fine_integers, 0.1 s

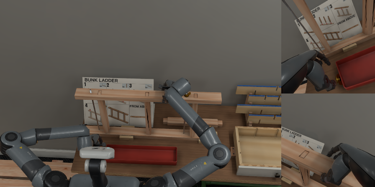R 639 -222 352, 0 35 -93, 100 -2 -1, 32, tips 16 15 124, 27 81 125, 6 45 64, -14 43 57. L 480 129 80, 1 -17 -98, -98 -17 2, 31, tips 17 -15 123, 27 -80 125, 6 -44 74, -13 -40 66. Base. Camera -587 -267 1692, 68 9 -73, 9 -100 -5
63935,-22187,35152,-20425,-20011,-3659,3183,1637,1474,12352,2668,8132,12503,560,4483,6364,-1354,4271,5654,47958,12901,7984,23051,-19302,1759,3061,1680,-1465,12342,2656,-7999,12496,560,-4355,7360,-1314,-4039,6569,0,0,0

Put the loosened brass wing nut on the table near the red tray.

63953,-22177,35137,-20391,-20050,-3654,1633,2095,4778,11549,2372,4874,11691,560,4485,6355,-1344,4275,5646,47248,12169,5836,23048,-18953,2027,3724,1682,-1018,12336,2677,-8325,12492,560,-4352,7476,-1318,-4039,6614,2,0,3
